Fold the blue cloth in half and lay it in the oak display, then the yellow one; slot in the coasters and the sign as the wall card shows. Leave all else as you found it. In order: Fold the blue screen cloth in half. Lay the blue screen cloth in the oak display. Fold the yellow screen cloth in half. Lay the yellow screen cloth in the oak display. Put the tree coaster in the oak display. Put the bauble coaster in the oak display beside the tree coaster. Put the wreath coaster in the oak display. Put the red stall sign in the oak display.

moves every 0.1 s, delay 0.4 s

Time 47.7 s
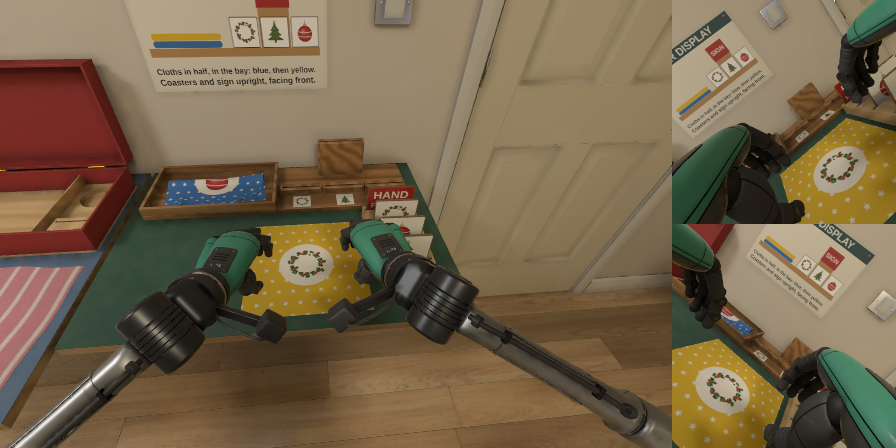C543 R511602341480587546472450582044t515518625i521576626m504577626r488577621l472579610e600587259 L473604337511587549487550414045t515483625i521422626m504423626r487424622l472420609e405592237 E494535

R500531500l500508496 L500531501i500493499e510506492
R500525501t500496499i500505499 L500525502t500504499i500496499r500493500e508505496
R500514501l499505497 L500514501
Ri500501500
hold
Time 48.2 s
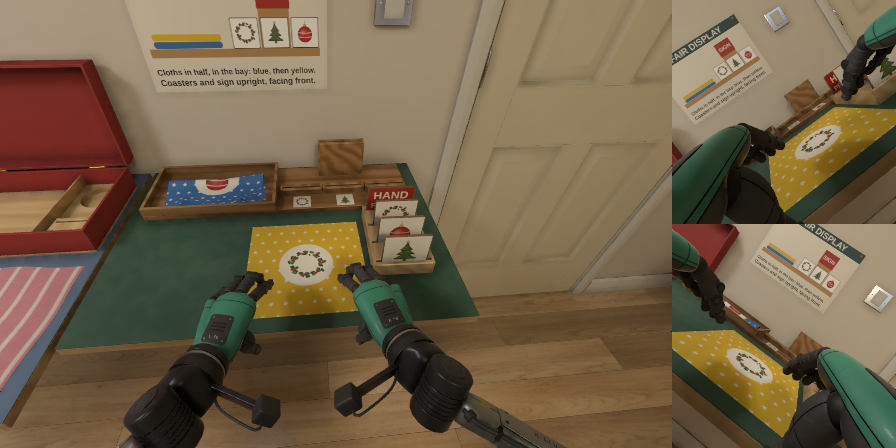C543 R511621332475582552476443578096t515490624i521602625m504604625r488604622l473598605e601592242 L472623329515582556490557419096t515510624i521397625m504396625r487398622l472398604e407595216 E494535

L500500500
hold
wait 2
R501499500
hold
hold
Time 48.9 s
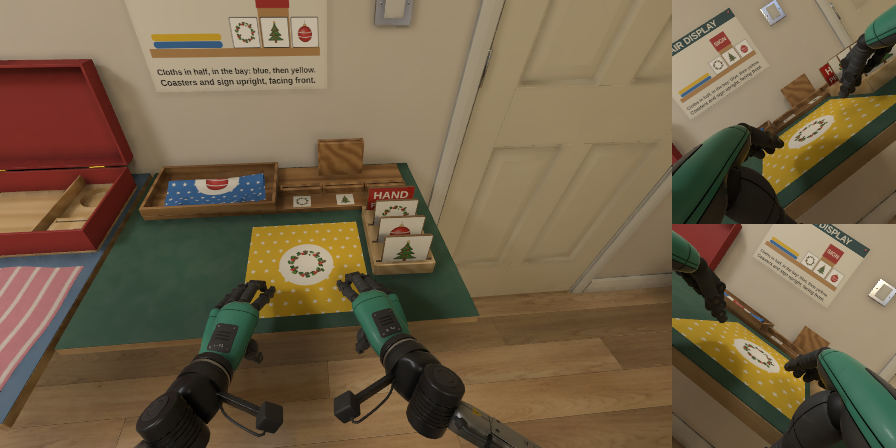C543 R511626332475582552476443579096t515487623i521606624m504606625r488607621l473601604e599594240 L472628329515582555490557419096t515512623i521395625m504394625r487393622l472396602e410596215 E494535

hold
R499510506 L499509505
R499519511 L499518510
R499522511 L499521510
R500519507 L499519507
R500516503 L500516504
R500513500 L500513501
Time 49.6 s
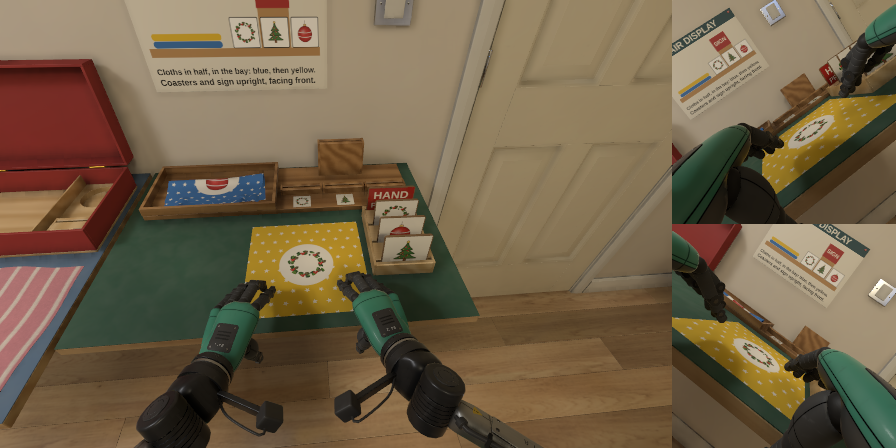C543 R511627333475582552476443578096t515487623i521606624m504606625r488607621l473601604e598594240 L472629330515582555490557419096t515512623i521395625m504394625r487393622l472396602e410597216 E494535

R500508499 L500509499
R500507500m501498501 L500507500m501502501
Ri500497501m501496502 Lm501504501
Rm501495502 Lm501505502
Ri500496501r500498501 Li500502501
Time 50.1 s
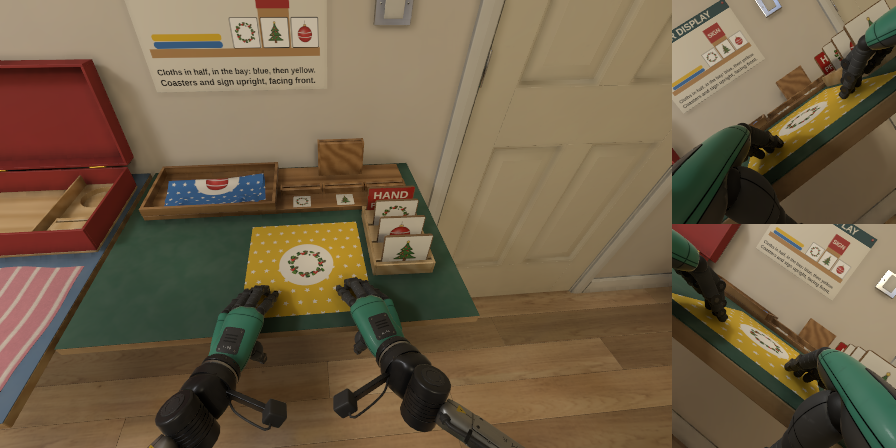C543 R510636337475581552476442578096t515488623i521607624m503608624r488607621l473601604e593597239 L472638333515581556490558419096t515512623i521394624m504392624r487393622l472396602e416600216 E494535

R500506499i500496502m501494503 L499506499m501506502r501502500
R500507497m501493503 L499507497i500503501m501507502
R500507496i500495502 L500507496
R500507495m501491503 L500507495i500505502m500509502r500503501
R499507494i500494502m501489502 L500506494m500511502
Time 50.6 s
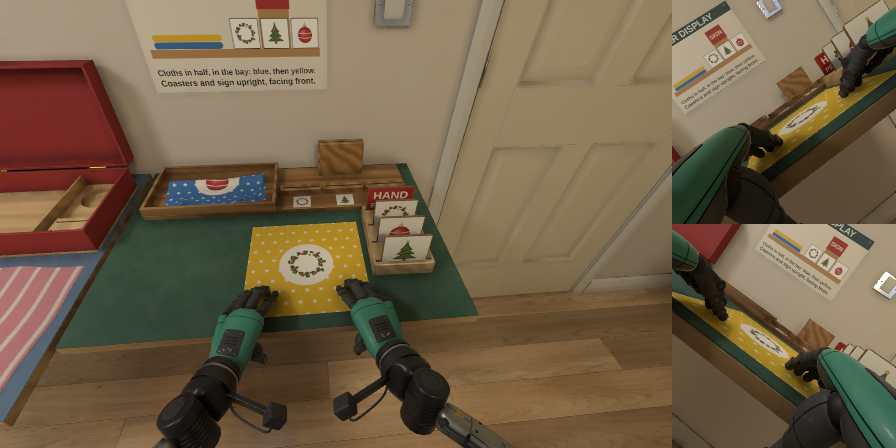C543 R510636337475581554476441577096t515488623i521608623m504610624r488608621l473601604e593598239 L472638333515581557490559420096t515512623i521393624m504390624r487392621l472396602e417600216 E494535

R500506493m502487502r500496501e504497502 L501506493m501513502r500504502
R500506492i500492503m502486502 L501506492i500507503m501514503r500505502
R500506492m502484502r500495501 L501506491i500508503m501516503r500506502e496498497
R500506491i500491503m501484502r500495501 L501506491m500517502e496498497
R500507491m501483502r500495501 L501507491i500509503m500517502r500507502e497498496
